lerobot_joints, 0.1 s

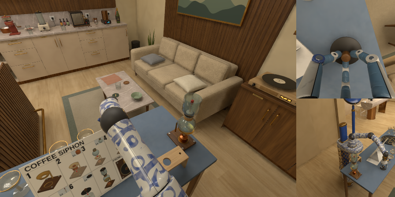R joints -18 65 -25 64 29 56 42, 655 60 853, 0 2 -100, 62 -78 -2, 20, tips 0 -20 147, 19 11 147, -11 6 147. Torso joints 585. Base. Camera 19 116 1621, 71 -32 -62, -41 -91 0
{"j1.pos": -17.9, "j2.pos": 65.0, "j3.pos": -24.9, "j4.pos": 64.2, "j5.pos": 28.8, "j6.pos": 56.4, "j7.pos": 41.7, "grip.pos": 14, "thumb_x.pos": 0.0, "thumb_y.pos": -20.4, "thumb_z.pos": 146.8, "index_x.pos": 18.9, "index_y.pos": 10.7, "index_z.pos": 146.8, "middle_x.pos": -10.9, "middle_y.pos": 6.2, "middle_z.pos": 147.4, "t1.pos": 584.9, "forward.pos": 0.0, "left.pos": 0.0, "turn_left.pos": 0.0}

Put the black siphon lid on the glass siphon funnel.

{"j1.pos": -17.9, "j2.pos": 65.0, "j3.pos": -24.9, "j4.pos": 64.2, "j5.pos": 28.8, "j6.pos": 56.4, "j7.pos": 41.7, "grip.pos": 2, "thumb_x.pos": 0.0, "thumb_y.pos": -10.4, "thumb_z.pos": 142.8, "index_x.pos": 5.9, "index_y.pos": 3.7, "index_z.pos": 140.8, "middle_x.pos": 0.1, "middle_y.pos": 0.2, "middle_z.pos": 140.4, "t1.pos": 584.9, "forward.pos": 0.1, "left.pos": 0.2, "turn_left.pos": 0.0}
